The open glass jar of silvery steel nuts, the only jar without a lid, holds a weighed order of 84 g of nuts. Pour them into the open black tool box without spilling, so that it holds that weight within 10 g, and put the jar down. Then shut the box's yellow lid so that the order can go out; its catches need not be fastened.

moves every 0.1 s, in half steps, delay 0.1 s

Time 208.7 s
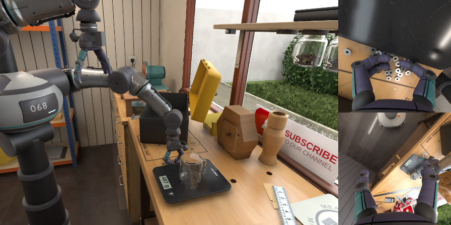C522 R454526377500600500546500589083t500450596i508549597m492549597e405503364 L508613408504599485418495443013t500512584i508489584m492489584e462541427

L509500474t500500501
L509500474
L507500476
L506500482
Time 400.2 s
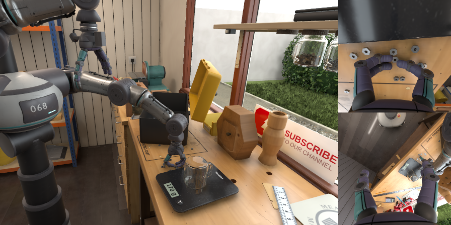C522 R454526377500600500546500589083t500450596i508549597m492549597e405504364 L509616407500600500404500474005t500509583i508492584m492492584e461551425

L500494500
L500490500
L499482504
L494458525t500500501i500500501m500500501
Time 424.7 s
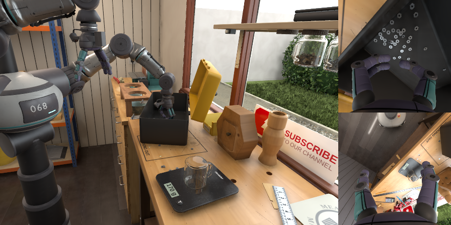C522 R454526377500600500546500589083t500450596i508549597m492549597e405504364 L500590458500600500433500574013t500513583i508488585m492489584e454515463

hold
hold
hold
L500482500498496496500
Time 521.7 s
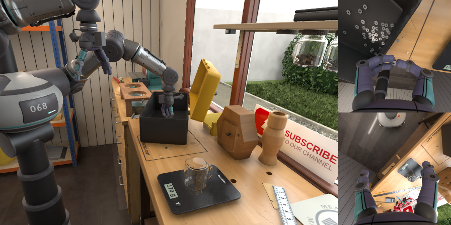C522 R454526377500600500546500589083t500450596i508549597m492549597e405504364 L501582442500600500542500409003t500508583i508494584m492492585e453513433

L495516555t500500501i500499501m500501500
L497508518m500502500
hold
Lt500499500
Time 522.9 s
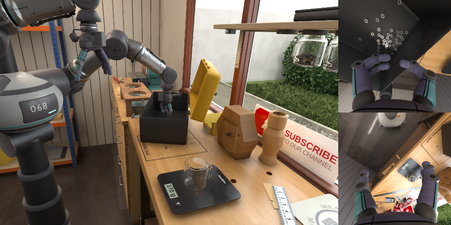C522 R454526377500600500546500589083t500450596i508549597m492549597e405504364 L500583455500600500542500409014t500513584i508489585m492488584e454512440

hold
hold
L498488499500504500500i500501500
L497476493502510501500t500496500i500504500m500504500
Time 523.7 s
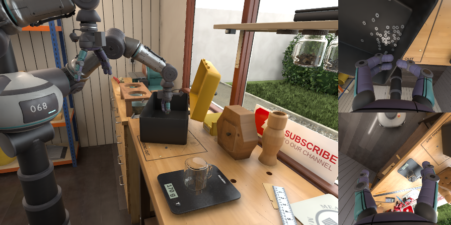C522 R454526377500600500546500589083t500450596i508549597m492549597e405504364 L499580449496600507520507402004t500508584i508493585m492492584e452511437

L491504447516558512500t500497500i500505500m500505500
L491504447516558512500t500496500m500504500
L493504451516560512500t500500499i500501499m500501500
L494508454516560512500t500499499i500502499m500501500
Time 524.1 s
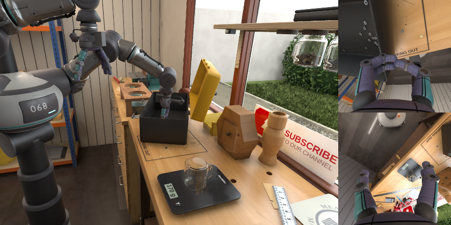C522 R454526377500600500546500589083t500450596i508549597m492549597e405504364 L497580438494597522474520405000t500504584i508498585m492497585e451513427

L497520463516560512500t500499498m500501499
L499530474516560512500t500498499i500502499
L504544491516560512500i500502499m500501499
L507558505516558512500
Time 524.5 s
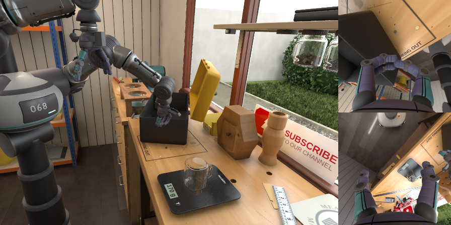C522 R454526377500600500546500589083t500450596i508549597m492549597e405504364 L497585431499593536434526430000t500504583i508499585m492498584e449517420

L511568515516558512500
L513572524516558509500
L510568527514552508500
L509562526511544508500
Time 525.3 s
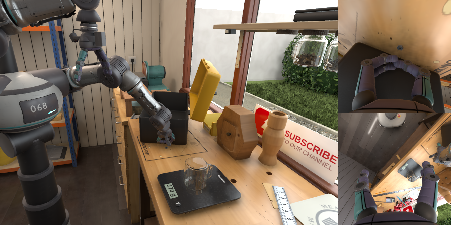C522 R454526377500600500546500589083t500450596i508549597m492549597e405504364 L501610441515586548404523488000t500504583i508499584m492498584e456532419

L500516507
L499520502
L500518500
L500512500
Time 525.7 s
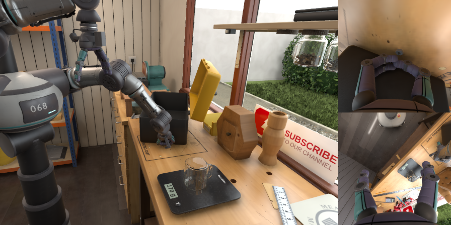C522 R454526377500600500546500589083t500450596i508549597m492549597e405504364 L501614442515587548404523488000t500504583i508499584m492498584e457535419

L498508496494500501500
L495504489490500503500
L493502483484500506500
L492502477475500507500
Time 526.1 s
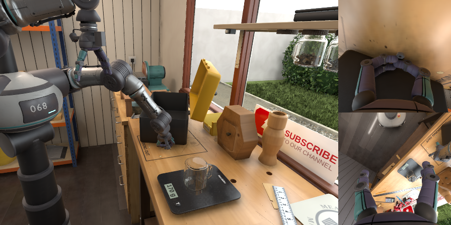C522 R454526377500600500546500589083t500450596i508549597m492549597e405504364 L501615441514589543403521486000t500504583i508499583m492498584e458535420

L491502471471500509500
L490502469470500511500
L489502470471500509500
L491500474473500507500
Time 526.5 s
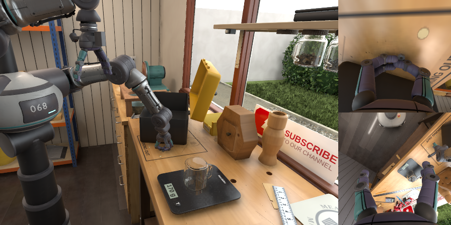C522 R454526377500600500546500589083t500450596i508549597m492549597e405504364 L499615435508596526402513483000t500504583i508499584m492498584e460532427

L492500480478500507500
L496498488487500505500
L499492494
L500480503497500500500m500501500
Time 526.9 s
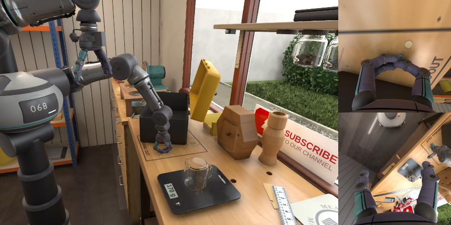C522 R454526377500600500546500589083t500450596i508549597m492549597e405504364 L498615431503599511402505482000t500504583i508499584m492498584e461530433

L500454514492500501500t500501500i500498500m500498500
L503434524488500504500t500505501i500493501m500494501
L504442522488500504500t500508501i500490501m500491501
L501462516490500503500i500491500
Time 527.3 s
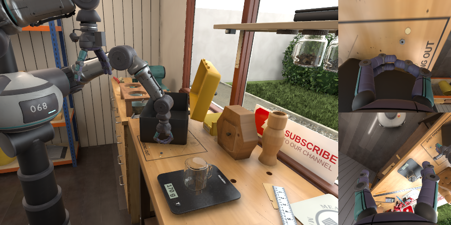C522 R454526377500600500546500589083t500450596i508549597m492549597e405504364 L498606433502600505402503481000t500505584i508497585m492496584e460523439

L501480508493500503500m500495500
hold
hold
hold
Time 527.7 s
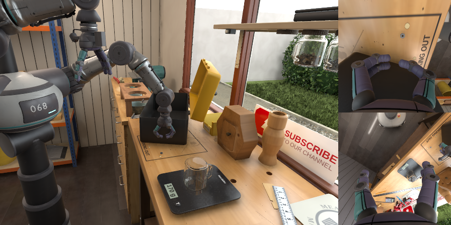C522 R454526377500600500546500589083t500450596i508549597m492549597e405504364 L498601435500600500402500481012t500512584i508489585m492489585e459520444

L496510492500506500500
L494520484500514500500
L493534473500524500500
L490546466500532500500
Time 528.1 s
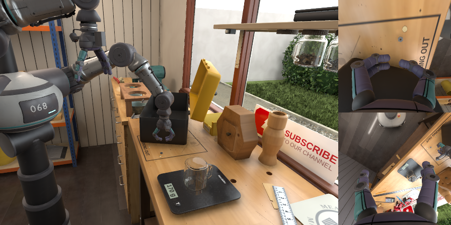C522 R454526377500600500546500589083t500450596i508549597m492549597e405504364 L498604433500600500401500489013t500512584i508488585m492488585e459521443

L489540470500528500500
L492526480500518500500
L495512489500510500500
hold
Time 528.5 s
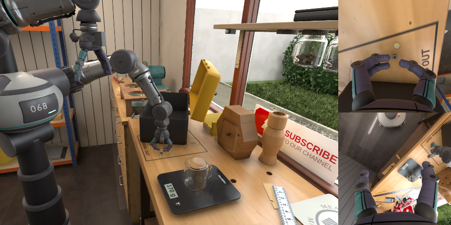C522 R454526377500600500546500589083t500450596i508549597m492549597e405504364 L496612427500600500400500506013t500512584i508488585m492488585e461527439

L500500500
hold
L500502500
L500510500501504498500
L499516502501508498500
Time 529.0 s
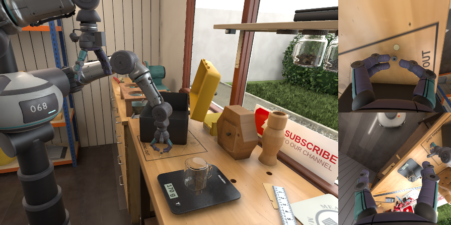C522 R454526377500600500546500589083t500450596i508549597m492549597e405504364 L496612427500600500400500508013t500512584i508488585m492488585e461527439

L497516500500508500500
L498512499
L500506500
hold
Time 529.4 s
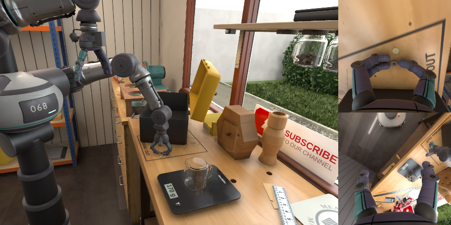C522 R454526377500600500546500589083t500450596i508549597m492549597e405504364 L496615427500600500401500512013t500512584i508488585m492488585e462530439

Lt500498500i500502500m500502500
Lt500495500i500505500m500505500
hold
Lt500499500i500501500m500501500
Lt500499499i500500499m500501499
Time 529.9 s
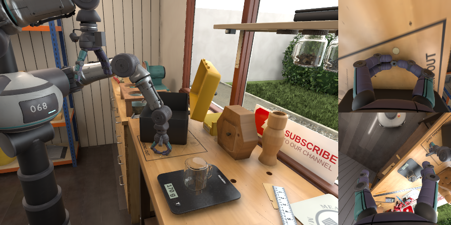C522 R454526377500600500546500589083t500450596i508549597m492549597e405504364 L496616427500600500401500512007t500509584i508491584m492491585e462530439

Li500500499
hold
Lm500501500
hold
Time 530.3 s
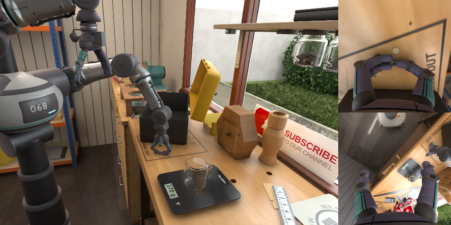C522 R454526377500600500546500589083t500450596i508549597m492549597e405504364 L496616427500600500401500512005t500508583i508492584m492492584e462530439

L500498500
L500494500
L500490500t500499500
L499482502
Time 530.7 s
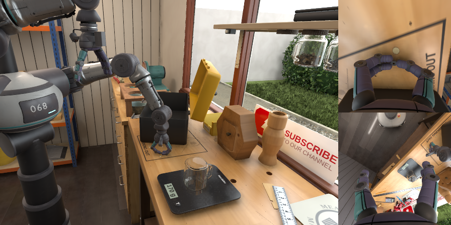C522 R454526377500600500546500589083t500450596i508549597m492549597e405504364 L496615427500600500401500512005t500508583i508492584m492492584e462529439

L499448509t500499501i500502501m500502500
L500414517t500499500i500501501m500501500
L501398523m500502499
L501398526t500500499m500501500
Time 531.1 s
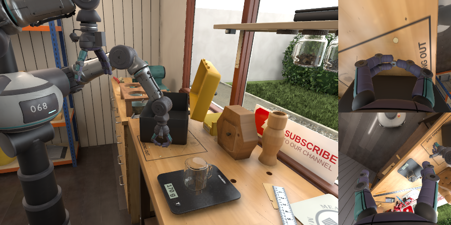C522 R454526377500600500546500589083t500450596i508549597m492549597e405504364 L496607428500600500401500512004t500508584i508493584m492492585e459521441

L504406540t500498499i500501499m500502499
L504418557e471460551
L505446580e479478561
L506478595t500500501i500500501m500502500
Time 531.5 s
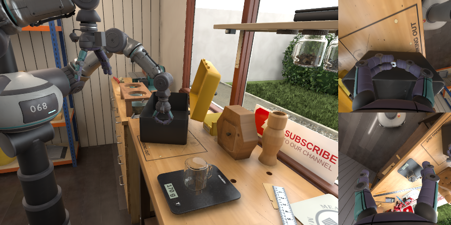C522 R454526377500600500546500589083t500450596i508549597m492549597e405504364 L497584438500600500401500512003t500507583i508493584m492492585e452509450

L507510593t500499499i500501500m500502499
L508532579t500500501i500500501m500502500
L504542547
L500534517
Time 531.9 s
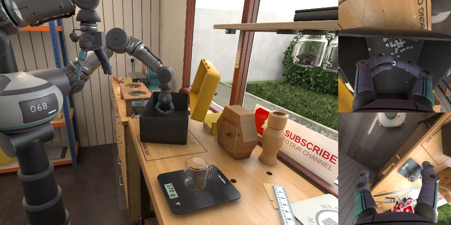C522 R454526377500600500546500589083t500450596i508549597m492549597e405504364 L498584457500600500401500512003t500507584i508494584m492492585e452511462

L499518502m500502499
Lt500499499m500502499
hold
hold
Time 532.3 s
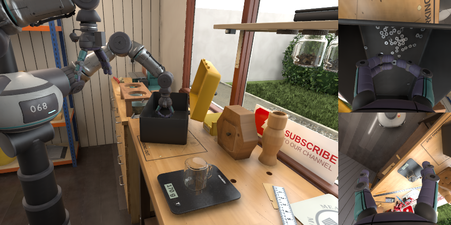C522 R454526377500600500546500589083t500450596i508549597m492549597e405504364 L498589459500600500401500512004t500508585i508494585m492493585e453514463

Lt500502499i500497500m500499499
Lt500505499i500495500m500496499
Lt500506499i500495500m500495499
Lt500504500
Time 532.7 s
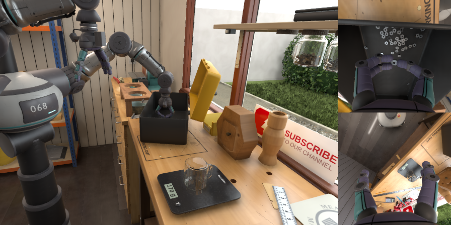C522 R454526377500600500546500589083t500450596i508549597m492549597e405504364 L498589459500600500401500512007t500510584i508492585m492492585e453514463

Lt500501500m500498500
hold
hold
hold
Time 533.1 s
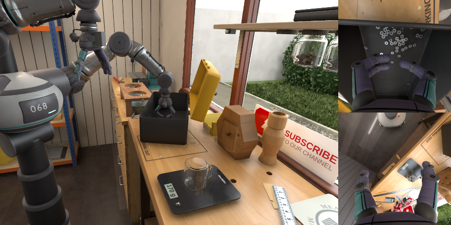C522 R454526377500600500546500589083t500450596i508549597m492549597e405504364 L498589459500600500401500512013t500513584i508488585m492488584e453514463

hold
L499502494500494500500
L498506486500488500500
L499512474500480500500
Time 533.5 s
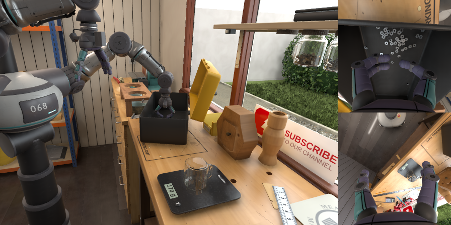C522 R454526377500600500546500589083t500450596i508549597m492549597e405504364 L498589459500600500401500510013t500513584i508488585m492488584e453514462

L499514467500474500500
L498512472500478500500
L498508479500484500500
L498504486
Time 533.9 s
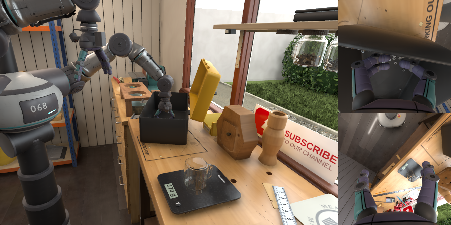C522 R454526377500600500546500589083t500450596i508549597m492549597e405504364 L498592453500600500400500494013t500513584i508488585m492488584e455514457

L498500489
L498498486
L497498483
L496498478
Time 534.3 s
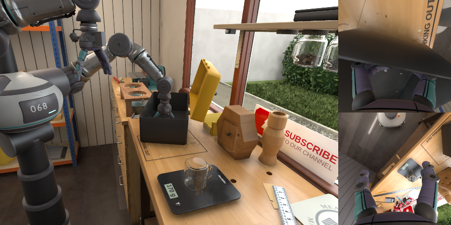C522 R454526377500600500546500589083t500450596i508549597m492549597e405504364 L498593450500600500400500491013t500512584i508488585m492488584e455514455

L495498472
L495500469500498500500t500501501
L495500469
L495498472
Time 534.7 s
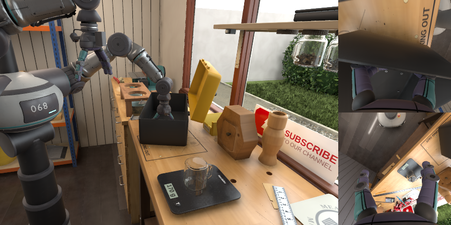C522 R454526377500600500546500589083t500450596i508549597m492549597e405504364 L497593446500600500400500491012t500512584i508488585m492488584e455514452

L495498472
L495500472t500501500
L495500472
L496498478
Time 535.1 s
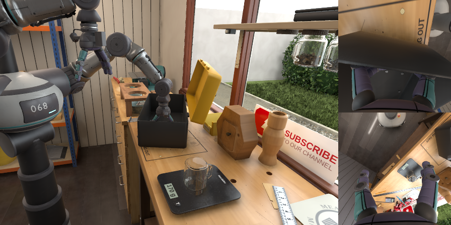C522 R454526377500600500546500589083t500450596i508549597m492549597e405504364 L496593441499600500400499491013t500512584i508488585m492488584e455513449

L498498486t500501500
L498496496
L498492506
L500476514
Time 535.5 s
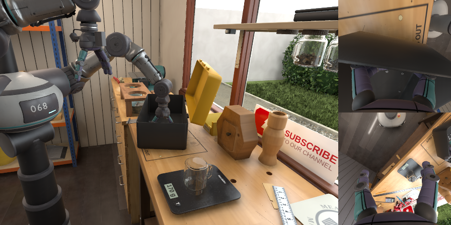C522 R454526377500600500546500589083t500450596i508549597m492549597e405504364 L496593438499600500400499491013t500512584i508488585m492488584e455513448

L502458518
L501444516
L500434510t500499500
L500430507
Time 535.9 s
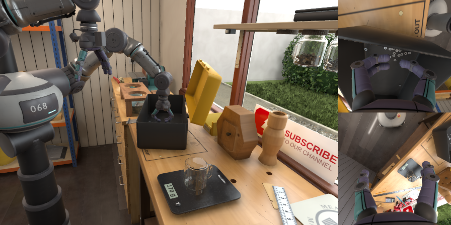C522 R454526377500600500546500589083t500450596i508549597m492549597e405504364 L496584441500600500400500490014t500513584i508488585m492488584e452509450

L500434507
L499448504
L500466503
L500484503
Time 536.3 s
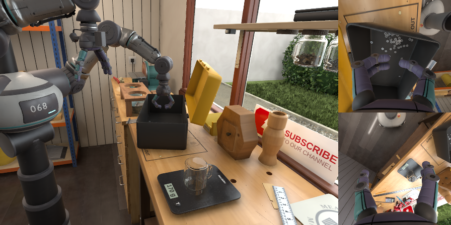C522 R454526377500600500546500589083t500450596i508549597m492549597e405504364 L496571443500600500400500490013t500512584i508488585m492488584e447504452

hold
hold
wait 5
L500500497t500502501i500499501m500499502
Lt500509508i500491508m500491508
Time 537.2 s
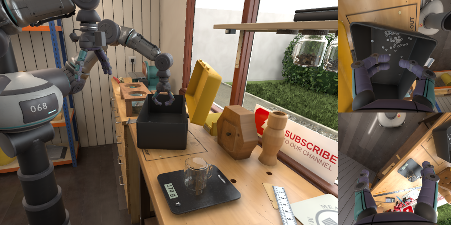C522 R454526377500600500546500589083t500450596i508549597m492549597e405504364 L496569443500600500400500490013t500512584i508488585m492488584e446503452

L500500500t500521513i500478513m500477513
Lt500530511i500468510m500468510
Lt500527505i500471504m500471504
Lt500517500
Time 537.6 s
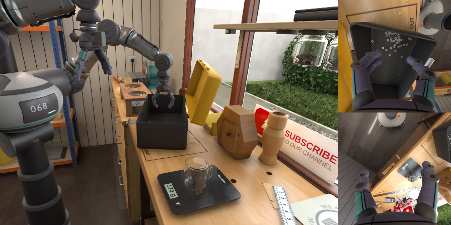C522 R454526377500600500546500589083t500450596i508549597m492549597e405504364 L496569443500600500400500490051t500531597i508469597m492468597e446503452

Lt500509498
hold
hold
R500496500 L500496500
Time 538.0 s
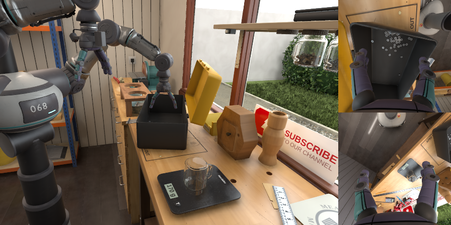C522 R454526377500600500546500589083t500450596i508549597m492549597e405504364 L496569443500600500400500490083t500549596i508451597m492451597e446503452

R500486500e500486500 L500484500t500501500e499486504
R500470500e498468499 L498470499e499468504
R500456500e500458500 L497458500e499458502
R500448500e504460505 L500448500e497454500
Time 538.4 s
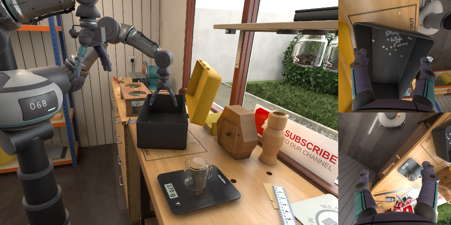C522 R454522377500600500546500589083t500450596i508549597m492549597e405501364 L496565443500600500400500491083t500550596i508451597m492451597e446500452

R500448500e505462506 L500446500e497454500
R499454502e500460503 L500454500e497456500
R499458502e500458500 L500458500e500458500
R498458499e500458500 L500458500e500458500
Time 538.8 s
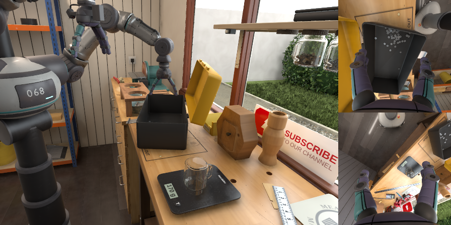C522 R454512377500600500546500589083t500450596i508549597m492549597e405492365 L496556443500600500400500491083t500550596i508451597m492451597e446490452

R498458499e500458500 L498460499e500458500
R500458500e500460500 L498458499e500458500
R500462500e498458499 L500460500e500458500
R500470500e495454494 L500470500e503462500
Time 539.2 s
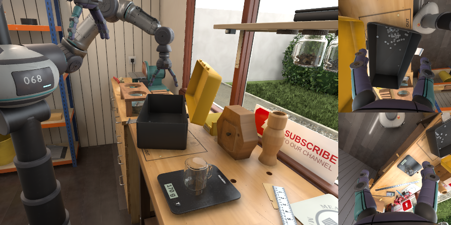C522 R454502377500600500546500589083t500450596i508549597m492549597e405483365 L496545443500600500400500490083t500550596i508451597m492451597e446481452

R500484500e496468492 L499484502e503476500
hold
L500500500
hold
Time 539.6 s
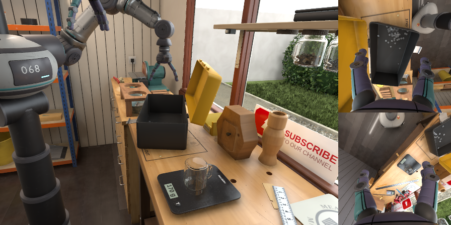C522 R455498377500600500546500589083t500450596i508549597m492549597e405476364 L496542443500600500400500491083t500550596i508451597m492451597e446476452

hold
L504498498495494494500t500499500i500501500m500501500
L510500497489486487500t500496500i500504500m500505500
L518502496482474480500t500493500i500508500m500508500
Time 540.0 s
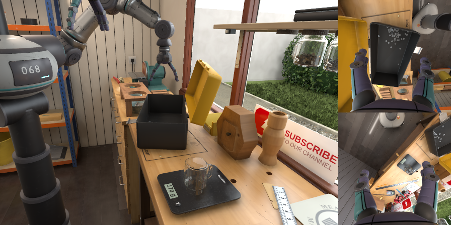C522 R454498377500600500546500589083t500450596i508549597m492549597e405476364 L497542443502600498401501489083t500550596i508451597m492451597e446476452

L526502494475464473500t500490500i500510500m500510500
L530502492470460469500t500490500i500511500m500510500
L533502492470458466500t500491500i500511500m500511500
L533504492468456465500t500493500i500511500m500511500
